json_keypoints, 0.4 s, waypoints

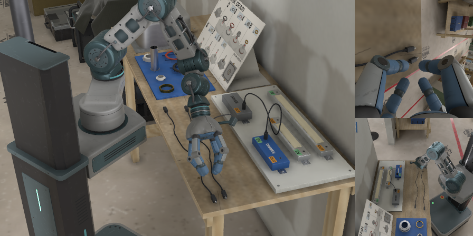R 142 -359 70, -45 -55 -70, -86 6 50, 33, tips 0 -26 157, 26 0 157, 0 26 157, -26 0 157. Base. Camera -936 -1148 1092, 65 55 -53, 63 -77 -2
{"arm": {"points": [196.2, -293.0, 154.9, 165.2, -360.5, 57.0, 119.6, -357.5, 83.6], "thumb": [0.0, -25.9, 157.3], "index": [25.9, 0.0, 157.5], "middle": [0.0, 26.0, 157.5], "ring": [-26.2, 0.0, 156.9]}, "base": [0.0, 0.0, 0.000]}

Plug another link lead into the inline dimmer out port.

{"arm": {"points": [196.6, -330.0, 121.5, 159.6, -406.1, 32.4, 115.9, -401.0, 61.8], "thumb": [0.0, -26.0, 157.3], "index": [26.7, 0.0, 157.6], "middle": [0.0, 25.8, 156.9], "ring": [-26.5, 0.0, 157.0]}}
